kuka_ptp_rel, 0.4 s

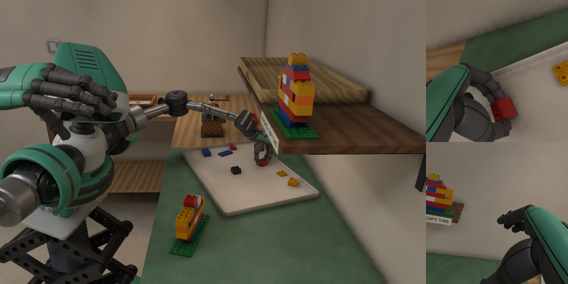R joints 17 92 70 91 105 -82 23, 404 -440 464, 58 42 -70, 80 -12 59, 96, tips 15 -12 123, 21 106 124, 4 106 125, -13 107 122, -28 104 102. L joints 122 55 -106 85 63 -81 82, 656 381 24, 0 0 -100, -65 -76 0, 31, tips 15 -23 124, 24 -69 125, 6 -69 125, -10 -40 66, -21 -39 60. Torso joints 132. Base. Camera 683 -865 621, -17 91 -39, 98 19 1

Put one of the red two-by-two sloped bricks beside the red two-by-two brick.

R: PTP_REL {A1 -0.06, A2 0.04, A3 -0.06, A4 0.02, A5 0.00, A6 0.10, A7 0.02}
L: PTP_REL {A1 0.78, A2 -0.22, A3 -1.71, A4 -0.02, A5 0.52, A6 0.88, A7 0.51}
L: GRIP(13.6)
L: SET_thumb({thumb_x 0.6, thumb_y -9.9, thumb_z -2.3})
L: SET_index({index_x -0.9, index_y 5.7, index_z -1.1})
L: SET_middle({middle_x 0.0, middle_y 4.4, middle_z -1.6})
L: SET_little({little_x -0.2, little_y 0.0, little_z -1.0})
